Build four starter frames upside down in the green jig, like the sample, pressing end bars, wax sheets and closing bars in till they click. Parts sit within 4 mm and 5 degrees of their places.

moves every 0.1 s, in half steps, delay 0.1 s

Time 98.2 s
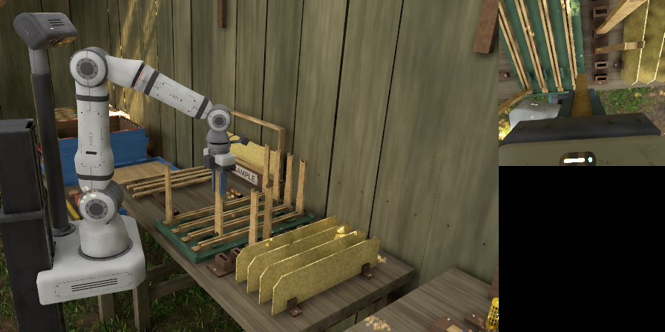C521 R476635550501600499559499419027e388542540

R410502573
R410502573
R411502570
R416506562
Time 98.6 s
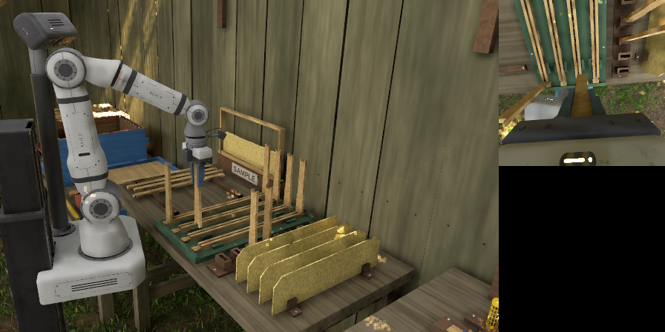C521 R456635566501600499559498419027e375544534

R425514549
R445524526
R464528506
R484522498
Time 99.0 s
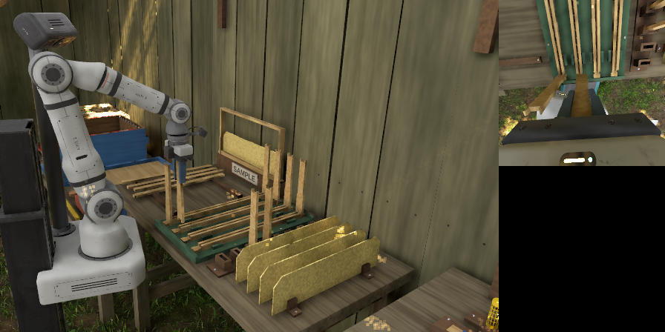C521 R445639572501600499559499419027e371545528

R494510499
R498502500
hold
hold
R500506500
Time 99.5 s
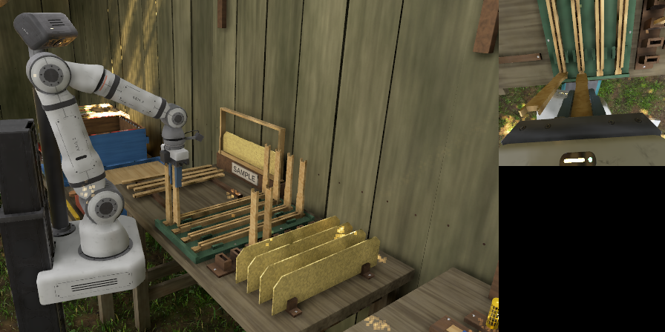C521 R443641572500600499559499419027e370545528

R500518502
R500524502
R504518504
R507512505
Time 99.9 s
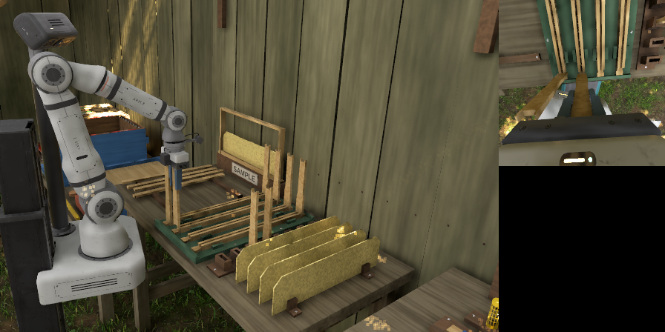C521 R443644572500600499559499419027e372545529

R507508505
R504508504
R502510502
R500512500
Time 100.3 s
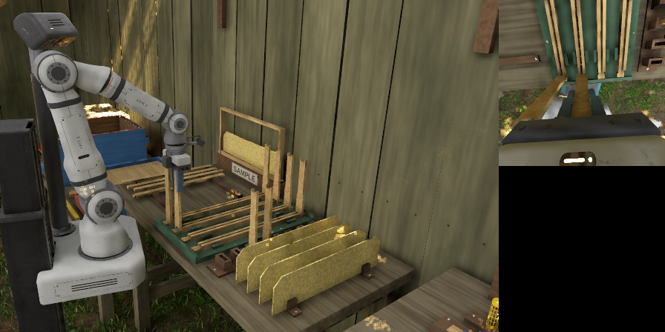C521 R444646573500600499559499419027e375544530

R498514498
R496514498
R498514498
R500516500
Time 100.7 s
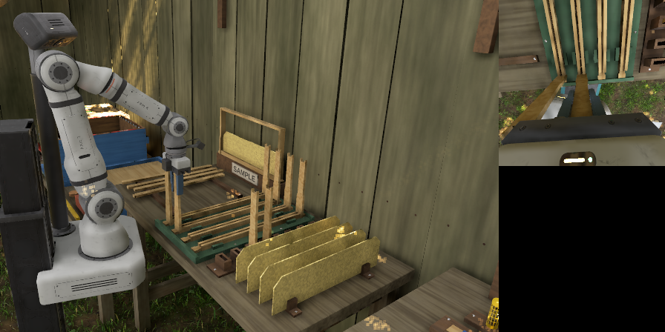C521 R444648572501600499559499419027e375544530

R500518500
R500520500
hold
hold
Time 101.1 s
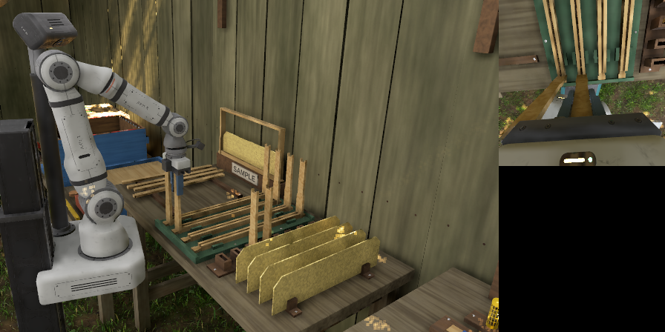C521 R444648573500600499559499419027e376544531

hold
R498522498
hold
hold
hold
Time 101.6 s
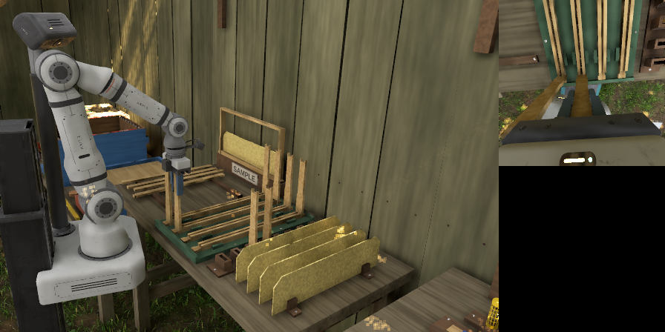C521 R444648572501600500559499419027e376544531

R498512500500500500516
R498504500
R500502500
R500500498
hold
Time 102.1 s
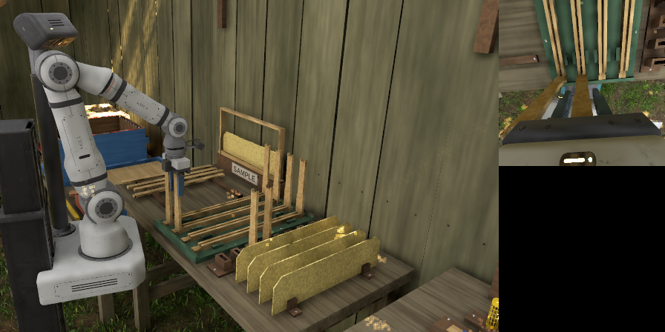C521 R444649572500600500559499419043e375544530

hold
hold
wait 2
R500478502
R504454504
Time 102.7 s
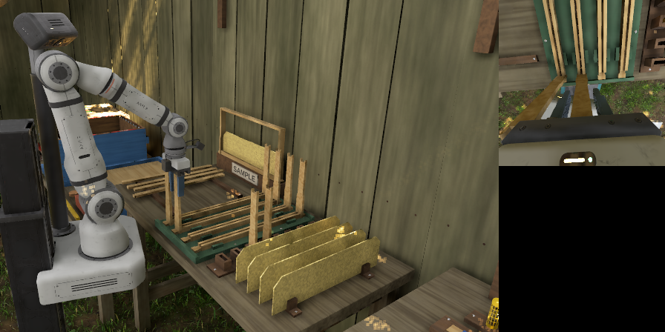C521 R444648572500600499559499419043e375544530

R522430516500500500500
R539422526
R559428524
R569442506
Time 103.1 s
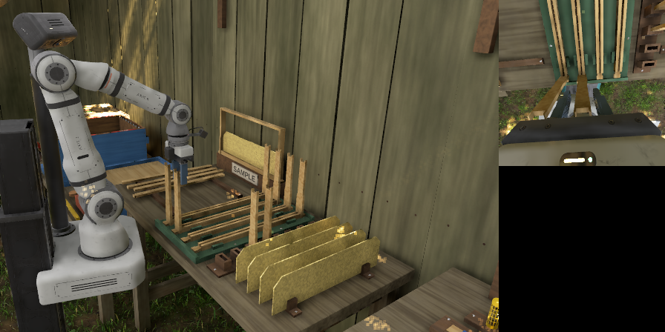C521 R449635576500600499559499419043e376544531

R580466477
R587484452
R591494433
R593494429
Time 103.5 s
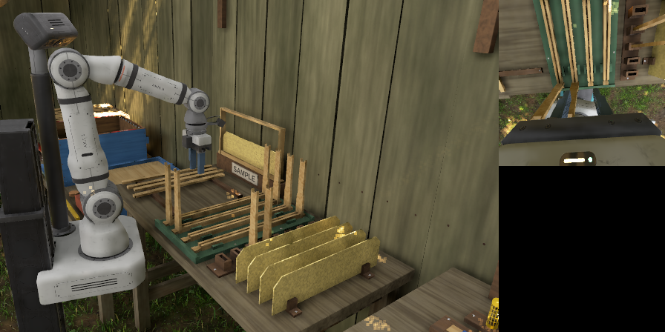C521 R465628570500600500559500419043e384542538

R592496427
R592496427
R592498427
R591498429
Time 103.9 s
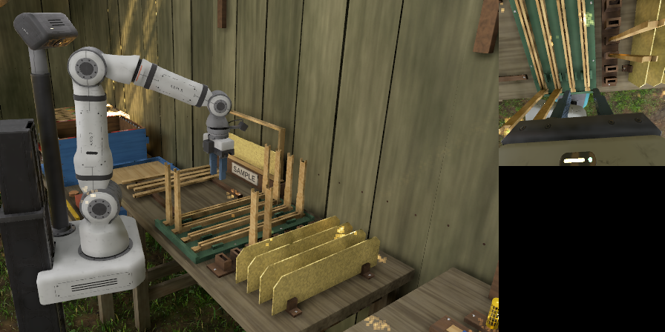C521 R483627556499600500559500419043e398542542

R589498432
R583496434
R567498448
R546498465
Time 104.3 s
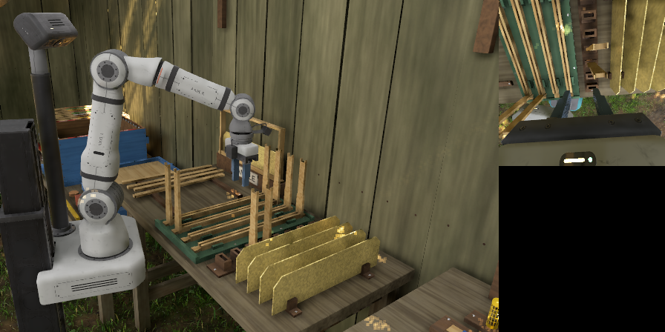C521 R501626543499600500559500419043e412544541

R524498481
hold
hold
hold
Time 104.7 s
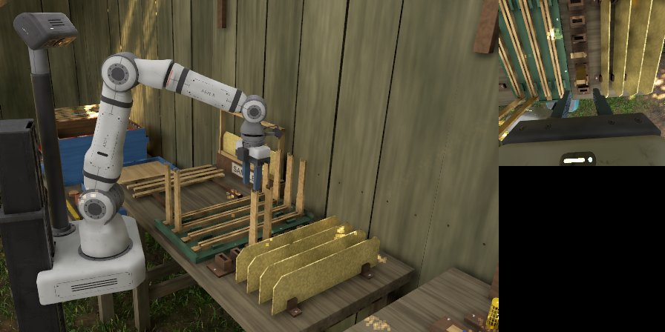C521 R505626539500600500559500419043e415545541

hold
hold
R507518505
R513536509
R515560512
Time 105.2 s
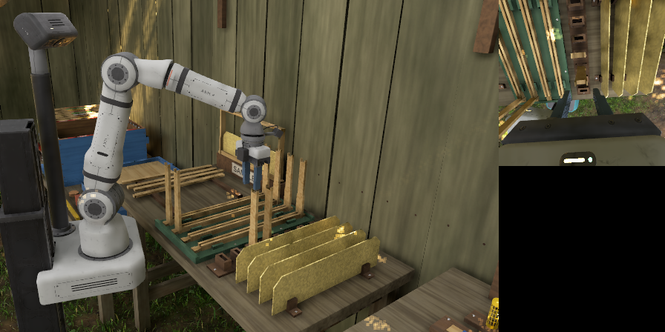C521 R506628540500600500559500419043e417545541

R513572511
R507580507
R504578502
R500564500
